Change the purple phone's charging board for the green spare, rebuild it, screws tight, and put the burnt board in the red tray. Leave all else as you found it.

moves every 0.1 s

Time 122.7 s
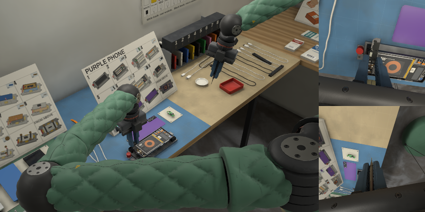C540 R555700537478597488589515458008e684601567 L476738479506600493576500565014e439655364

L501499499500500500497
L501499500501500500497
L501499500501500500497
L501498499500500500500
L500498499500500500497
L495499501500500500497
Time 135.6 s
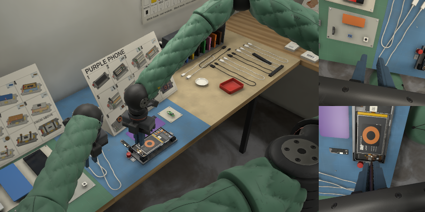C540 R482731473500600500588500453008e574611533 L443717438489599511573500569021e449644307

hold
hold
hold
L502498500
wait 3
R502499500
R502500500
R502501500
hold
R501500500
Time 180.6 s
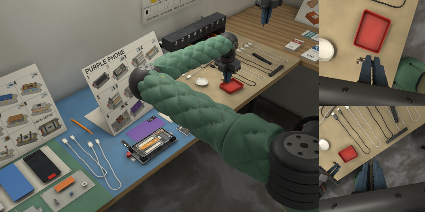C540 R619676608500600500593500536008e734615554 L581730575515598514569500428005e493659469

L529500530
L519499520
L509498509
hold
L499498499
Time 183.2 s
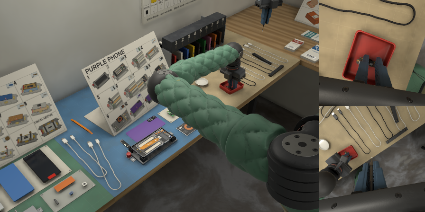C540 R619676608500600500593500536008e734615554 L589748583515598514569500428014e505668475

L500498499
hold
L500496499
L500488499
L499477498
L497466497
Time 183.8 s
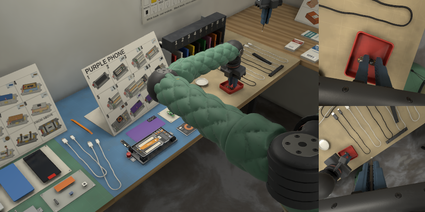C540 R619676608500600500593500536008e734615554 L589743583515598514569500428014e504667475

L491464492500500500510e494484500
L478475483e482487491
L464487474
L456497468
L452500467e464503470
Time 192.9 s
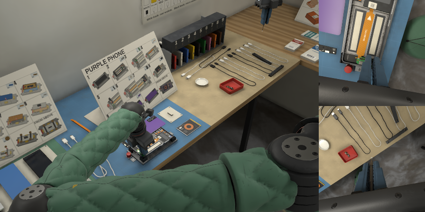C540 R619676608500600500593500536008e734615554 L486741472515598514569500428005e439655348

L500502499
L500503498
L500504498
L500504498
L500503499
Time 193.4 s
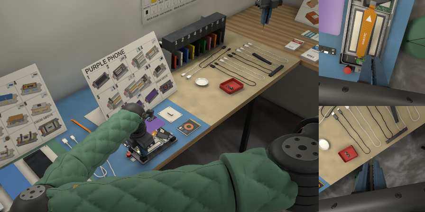C540 R619676608500600500593500536008e734615554 L486742472515598515569500428005e439655348

hold
hold
L500502499
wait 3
L500502498
hold
L499502498
L499502498500501500500
L499502499
L499502500
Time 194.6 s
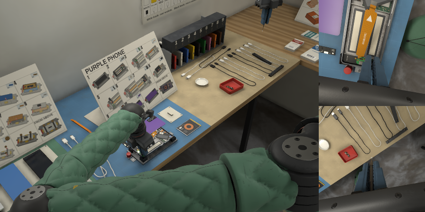C540 R619676608500600500593500536008e734615554 L486742472515598515569500427005e439655348

hold
L501501500
hold
L502500499
L502500498
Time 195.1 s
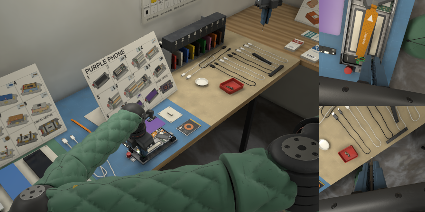C540 R619676608500600500593500536008e734615554 L485743472514598514569500428005e439655348

L502500497500500499500
L501501498e499498505
L500501499e499498507
Le499500506
hold
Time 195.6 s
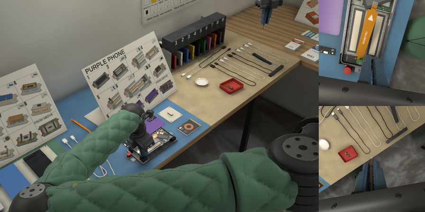C540 R619676608500600500593500536008e734615554 L486743472515598514569500428005e439654348

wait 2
L500499499
L500498499
L500497500
L501497500
L501498500
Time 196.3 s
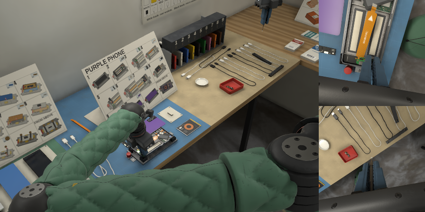C540 R619676608500600500593500536008e734615554 L486742472515598514569500428005e439654348

L501500499
L500502499
L500503499
hold
hold
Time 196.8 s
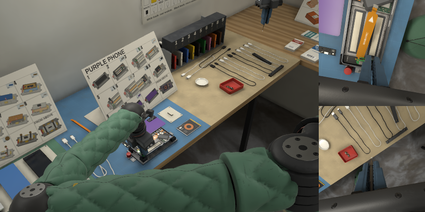C540 R619676608500600500593500536008e734615554 L486742472515598514569500428005e439654348

L501502499
hold
L501501498
hold
L501501497
hold
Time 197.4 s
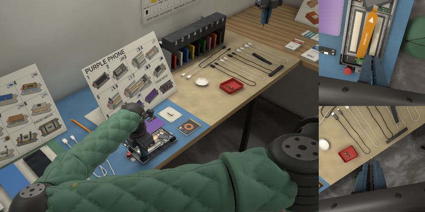C540 R619676608500600500593500536008e734615554 L486742472515598514569500428005e439654348

L500501497
L499501498
L499501499
L499501500
L500501500
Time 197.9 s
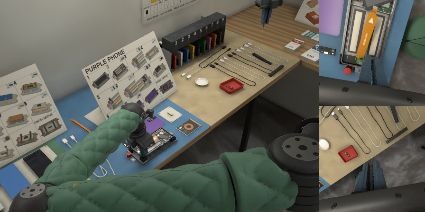C540 R619676608500600500593500536008e734615554 L486742472515598514569500428005e439654348

hold
L501501499
L502501499
L502501498
hold
L501502498
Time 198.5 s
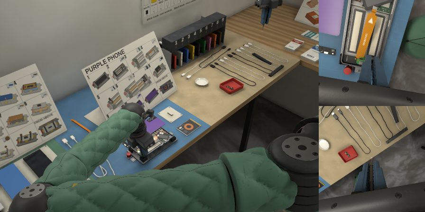C540 R619676608500600500593500536008e734615554 L486742472515598514569500428005e439654348

L500502499
hold
hold
hold
L500500499
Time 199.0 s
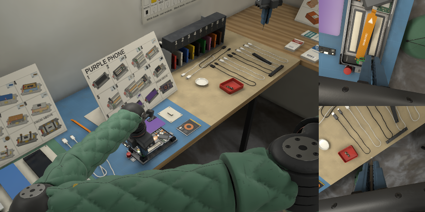C540 R619676608500600500593500536008e734615554 L486742472515598514569500428005e439654348

L500499499
L499498498
L499498497
L499499497
L500501498
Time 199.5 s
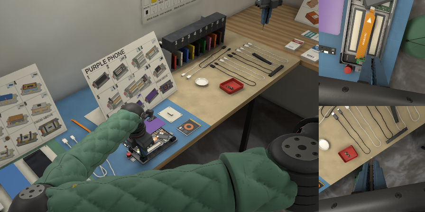C540 R619676608500600500593500536008e734615554 L485742472515598514569500428005e439654348

L500502499
L500502499
hold
hold
hold
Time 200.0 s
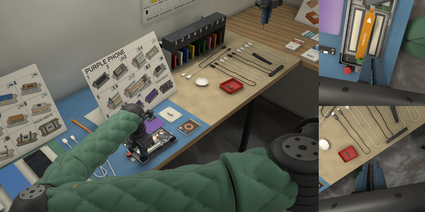C540 R619676608500600500593500536008e734615554 L485743472515598515569500428005e439655348

L500501499
L500500499
hold
L500500498
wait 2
L499500498
hold
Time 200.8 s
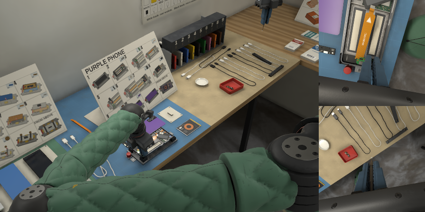C540 R619676608500600500593500536008e734615554 L485743472515598514569500427005e439655348

L499500499
hold
L499500500
L500500500
L501500499
hold
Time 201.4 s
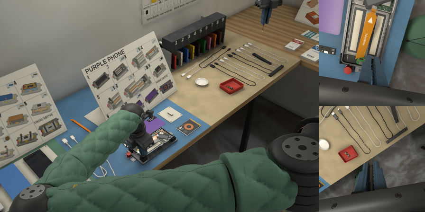C540 R619676608500600500593500536008e734615554 L485743472515598514569500428005e439655348

L501500497
hold
hold
L500501498
L500501499
hold
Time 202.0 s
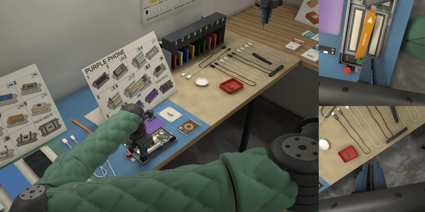C540 R619676608500600500593500536008e734615554 L485743472515598514569500428005e439655347

hold
L500499499
L500497499
hold
L500497500
L500499500
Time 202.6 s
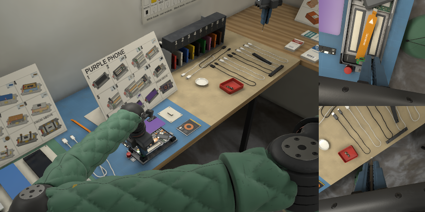C540 R619676608500600500593500536008e734615554 L485742472515598514569500428005e439655348

L500500499
L500502498
L500502499
hold
hold
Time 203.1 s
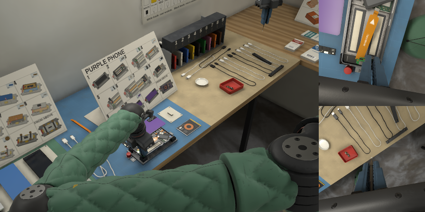C540 R619676608500600500593500536008e734615554 L485743472515598514569500428005e439655348

hold
hold
L501500500
hold
L501500499
L500500498
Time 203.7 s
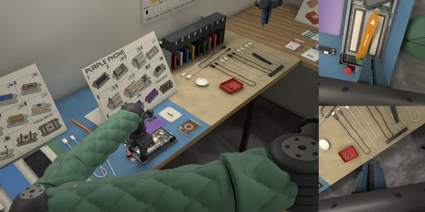C540 R619676608500600500593500536008e734615554 L485743472515598514569500428005e439655348

hold
hold
L499500499
hold
L499500500
hold
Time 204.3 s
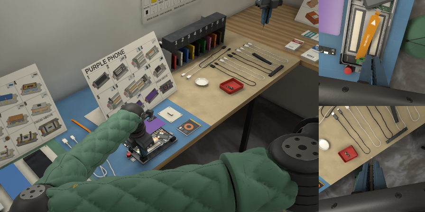C540 R619676608500600500593500536008e734615554 L485743472515598514569500427005e439655348

L500500501
L501500500
hold
L501500499
L501500498
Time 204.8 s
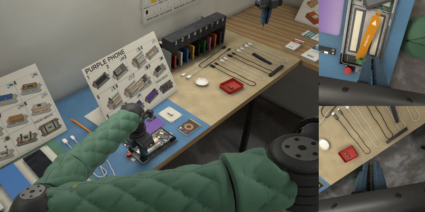C540 R619676608500600500593500536008e734615554 L485743472515598514569500428005e439655348

L500501498
L500501499
hold
hold
hold
L500499499
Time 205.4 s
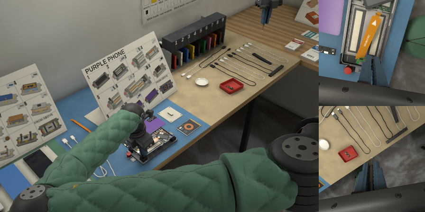C540 R619676608500600500593500536008e734615554 L485743472515598514569500428005e439655348

L500498499
L501497499
L501497498
L501499498
L500501498
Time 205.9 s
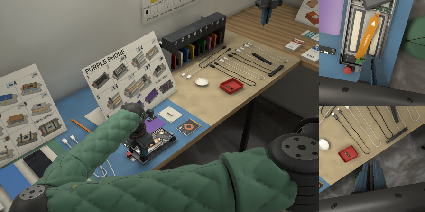C540 R619676608500600500593500536008e734615554 L486742472515598514569500428005e439655348

L500502498
L500502498
hold
hold
hold
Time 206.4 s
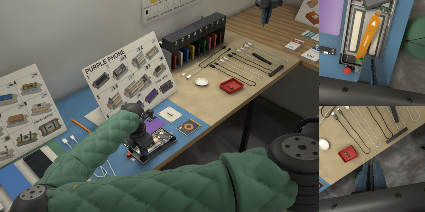C540 R619676608500600500593500536008e734615554 L486742472515598514569500428005e439655348

hold
L501501498
hold
L501501497
hold
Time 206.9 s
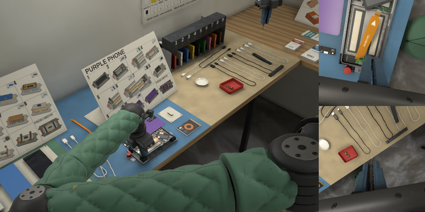C540 R619676608500600500593500536008e734615554 L486742472515598515569500428005e439655348

hold
L500501497
hold
L500501498
L500501499
hold
L501501499
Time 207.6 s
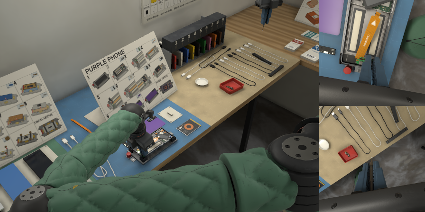C540 R619676608500600500593500536008e734615554 L486742472515598514569500428005e439655348

hold
L502501498
hold
L502501497
L501501497
L501502498
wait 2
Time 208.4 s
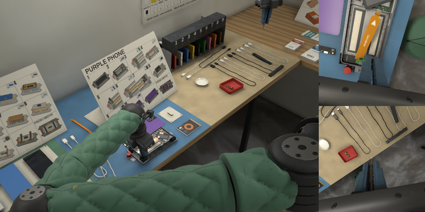C540 R619676608500600500593500536008e734615554 L486743472515598515569500428005e439655347

hold
L500500499
L500498499
L500497499e499497507
L500496499
L500495499
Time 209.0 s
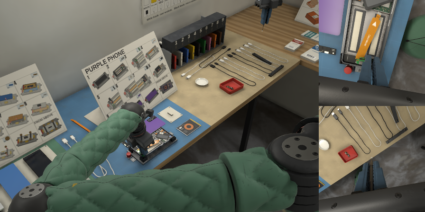C540 R619676608500600500593500536008e734615554 L486742472515598514569500428005e439654348

L500495499
L500494499
L500493498
L500492498
L500491498
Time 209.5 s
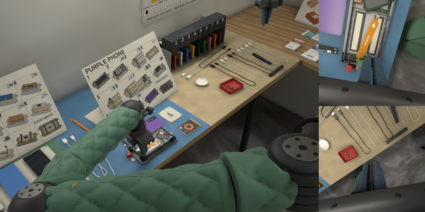C540 R619676608500600500593500536008e734615554 L486739472515598514569500428005e439653347

hold
hold
hold
L493499489
L486499478
L481499471
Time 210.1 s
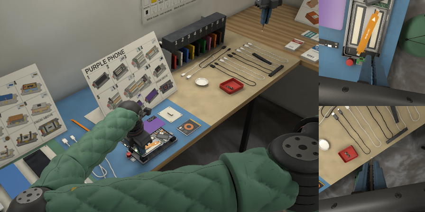C540 R619677609500600500593500536008e734615554 L484738469515598514569500428005e440652342

L482500472
L484506476
L489513484
L493519491e500503499
L497520496
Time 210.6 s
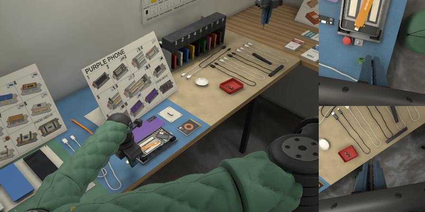C540 R619676608500600500593500536008e734615554 L476743458516598514569500428005e442653332

L499516497
L500509498
L501505498
L501503499
L500502499
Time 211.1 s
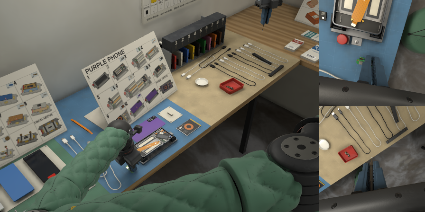C540 R619676608500600500593500536008e734615554 L476748457515598514569500428005e442654332

hold
hold
L500499499
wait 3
L500499499500500500510
L500499499500500500509
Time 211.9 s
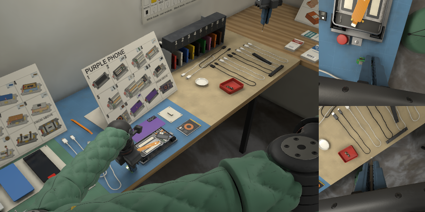C540 R619676608500600500593500536008e734615554 L476748457515598514569500428005e442654332

hold
hold
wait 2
L500497499
L500491499
L500482499
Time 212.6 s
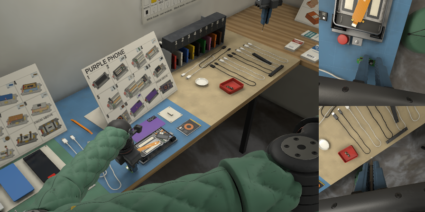C540 R619676608500600500593500536008e734615554 L475747457515598514569499428014e442654332

L500471500
L504467504500498500540
L512471515498493501540
L520481526496488502540e491496542
L527492536495485503533
